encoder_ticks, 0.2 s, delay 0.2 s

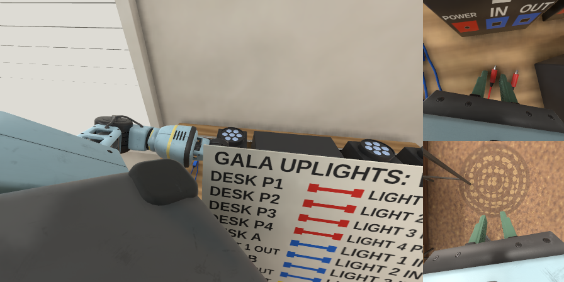R joints -23 64 63 115 -110 93 -152, 328 -614 197, 29 -15 -95, -47 -88 0, 30. L joints 62 67 -61 115 48 -75 71, 450 374 17, 28 11 -95, 37 -93 0, 27. Torso joints 436. Base. Head 52 40. Camera 150 67 577, 47 60 -64, 79 -62 0
1787,2774,2764,3361,795,3103,323,30,2749,2806,1357,3360,2597,1200,2854,27,436,0,0,2048,2640,2503

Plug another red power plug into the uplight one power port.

1787,2775,2763,3361,794,3103,323,30,2744,2804,1355,3356,2591,1206,2855,27,436,0,0,2048,2640,2503
